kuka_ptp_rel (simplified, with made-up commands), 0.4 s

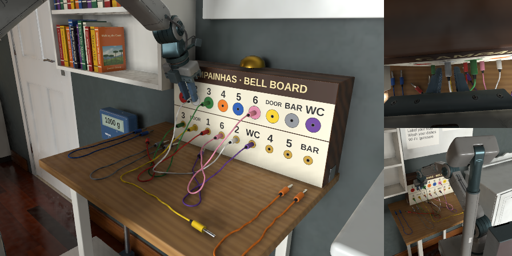R joints -13 47 9 73 -16 36 19, 745 217 176, 41 8 -91, 18 -98 -1, 24. Torso joints 575. Camera 160 -542 394, 58 75 -32, 79 -61 1

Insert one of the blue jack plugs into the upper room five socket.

PTP_REL {A1 -7.23, A2 -2.05, A3 -2.85, A4 3.39, A5 -1.27, A6 -1.34, A7 7.08}
